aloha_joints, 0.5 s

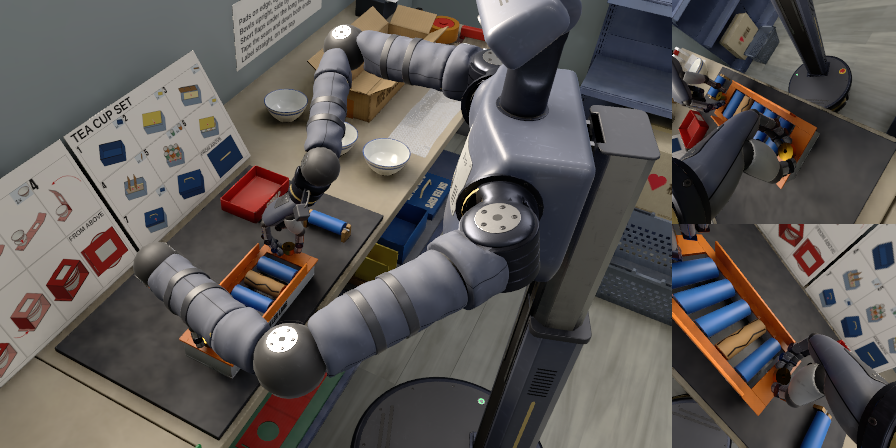R joints 86 25 -108 117 52 -78 102, 436 -36 81, -21 0 -98, 98 -3 -21, 21, tips 15 28 124, 23 63 125, 6 64 125, -9 40 60, -21 39 54. L joints 76 41 -88 78 106 -85 -101, 523 220 81, 15 15 -98, 70 68 21, 21, tips 15 -28 124, 24 -65 125, 6 -65 125, -10 -40 59, -21 -40 54. Torso joints 760. Base. Camera 206 921 1055, 10 -73 -68, -99 -17 3
[1.326, 0.709, -1.540, 1.368, 1.846, -1.481, -1.762, 0.22, 0.015, -0.028, 0.124, 0.024, -0.065, 0.125, 0.006, -0.065, 0.125, -0.010, -0.040, 0.059, -0.021, -0.040, 0.054, 1.497, 0.434, -1.884, 2.037, 0.903, -1.368, 1.777, 0.21, 0.015, 0.028, 0.124, 0.023, 0.063, 0.125, 0.006, 0.064, 0.125, -0.009, 0.040, 0.060, -0.021, 0.039, 0.054, 0.760, 0.000, 0.000, 0.000]

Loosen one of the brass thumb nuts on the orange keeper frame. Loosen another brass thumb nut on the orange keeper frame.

[1.320, 0.889, -1.570, 1.604, 1.692, -1.046, -0.721, 0.06, 0.017, -0.044, 0.120, 0.022, -0.059, 0.123, 0.006, -0.059, 0.123, -0.010, -0.042, 0.056, -0.021, -0.041, 0.052, 1.647, 0.520, -2.042, 1.971, 1.187, -0.767, 0.621, 0.05, 0.016, 0.046, 0.119, 0.022, 0.056, 0.123, 0.006, 0.057, 0.122, -0.010, 0.041, 0.057, -0.021, 0.040, 0.052, 0.760, 0.000, 0.000, 0.000]
